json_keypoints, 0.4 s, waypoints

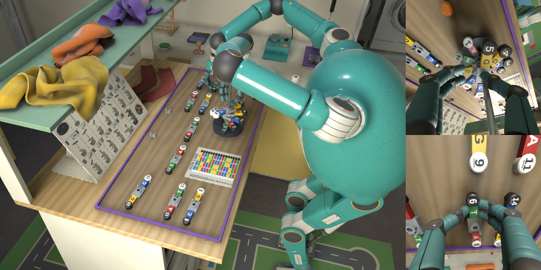R 547 -280 26, 5 -8 -100, 100 7 5, 13, tips 0 -15 145, 12 15 147, -12 15 146. L 426 -52 123, 12 19 -97, -80 60 2, 27, tips 0 21 144, 12 -23 146, -12 -22 146. Base. Camera 185 1049 930, 23 -72 -66, -95 -30 0
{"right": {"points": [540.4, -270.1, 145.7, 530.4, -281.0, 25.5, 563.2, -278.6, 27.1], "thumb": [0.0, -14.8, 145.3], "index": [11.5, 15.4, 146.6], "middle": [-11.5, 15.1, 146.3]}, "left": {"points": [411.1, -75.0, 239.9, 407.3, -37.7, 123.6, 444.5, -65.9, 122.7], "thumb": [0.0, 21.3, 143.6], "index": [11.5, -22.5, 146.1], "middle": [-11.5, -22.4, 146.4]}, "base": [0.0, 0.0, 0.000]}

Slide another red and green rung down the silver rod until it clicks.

{"right": {"points": [542.1, -270.2, 147.5, 538.6, -280.6, 27.6, 558.5, -279.1, 28.5], "thumb": [0.0, 8.1, 133.7], "index": [11.5, -3.1, 138.5], "middle": [-11.5, -1.3, 138.6]}, "left": {"points": [415.1, -74.3, 254.9, 407.1, -38.4, 137.8, 451.3, -65.5, 137.9], "thumb": [0.0, 25.8, 147.0], "index": [11.5, -22.5, 147.0], "middle": [-11.5, -21.6, 146.4]}, "base": [0.2, 0.0, 0.000]}
